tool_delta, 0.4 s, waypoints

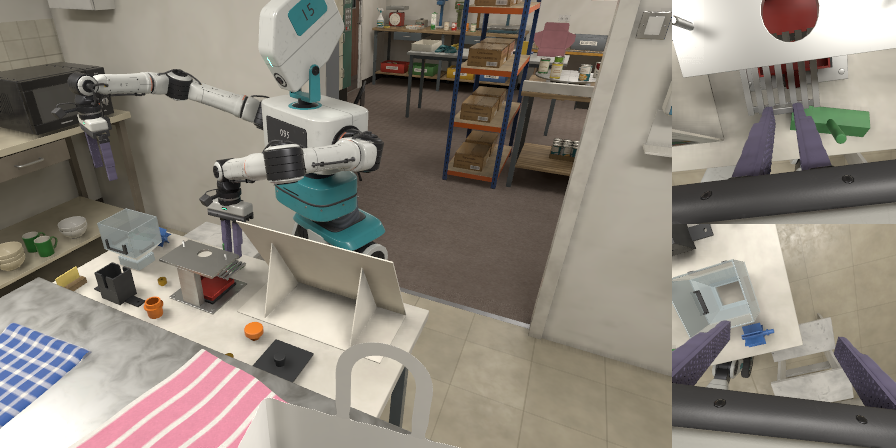R -718 532 1313, 0 100 0, -66 0 76, 128. L -307 731 1144, -3 100 -9, -90 1 44, 23. Base. Camera 810, 0 48 88, 100 0 0

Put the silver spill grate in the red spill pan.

R500500500 L544520521499501500477 B500500500
